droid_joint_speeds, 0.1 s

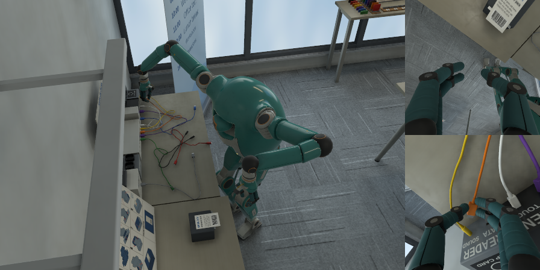R joints 79 115 -122 74 142 -46 -76, 201 -743 795, 1 0 -100, 92 39 1, 10, tips 0 -15 145, 12 12 146, -12 13 147. L joints 84 115 -61 122 -69 82 -60, 361 404 986, 1 -5 -100, 1 -100 5, 30, tips 0 24 145, 12 -23 146, -12 -23 146. Torso joints 431. Base. Camera 1071 1097 2312, -42 -59 -69, -79 62 -5

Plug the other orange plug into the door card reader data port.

[0.03, 0.03, -0.03, 0.01, 0.04, 0.01, -1.01, 1.00, 0.000, 0.000, 0.000, 0.000, 0.000, 0.000, 0.000, 0.000, 0.000, 0.00, 0.00, 0.00, 0.00, 0.00, 0.00, 0.00, 0.76, 0.000, 0.000, 0.000, 0.000, 0.000, 0.000, 0.000, 0.000, 0.000, 0.000, 0.000, 0.000, 0.00]
